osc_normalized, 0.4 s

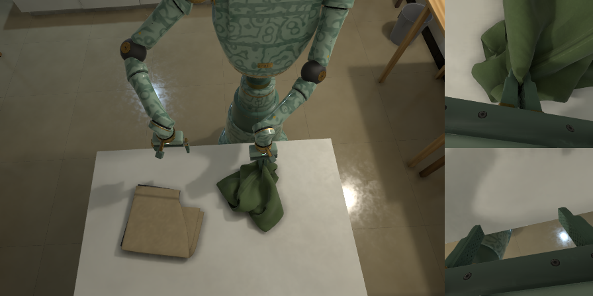R 423 -381 161, 0 0 -100, 0 -100 0, 110. L 461 -13 47, 31 3 -95, 9 -100 0, 5. Base. Camera 965 -146 1246, -45 -3 -89, 2 100 -4

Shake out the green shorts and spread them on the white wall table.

[0.005, 0.002, 0.083, 0.021, -0.055, 0.078, -1.00, 0.008, 0.003, 0.148, 0.000, 0.000, 0.000, 1.00, 0.000, 0.000, 0.000]
